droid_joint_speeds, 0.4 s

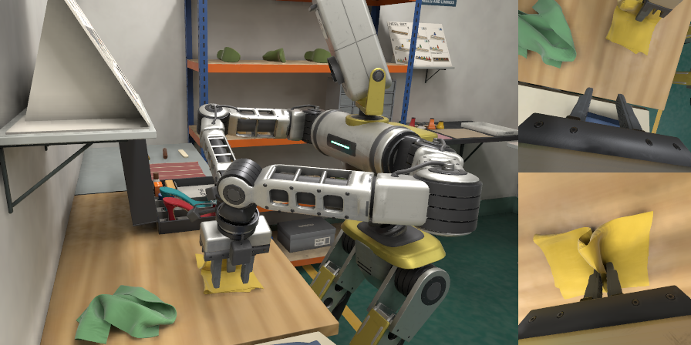R joints 95 17 -109 102 -89 72 91, 388 -21 14, 0 0 -100, -12 -99 0, 9. L joints 100 51 -99 94 -70 78 -55, 471 198 123, -3 -29 -96, -99 10 0, 43. Torso joints 342. Base. Camera 710 824 531, -40 -87 -30, -91 41 2

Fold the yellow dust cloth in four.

[0.00, 0.00, 0.01, 0.01, 0.01, 0.01, 0.01, 0.95, 0.00, 0.00, 0.00, 0.00, 0.00, 0.00, 0.00, 0.61, 0.000, 0.000, 0.000, 0.000]
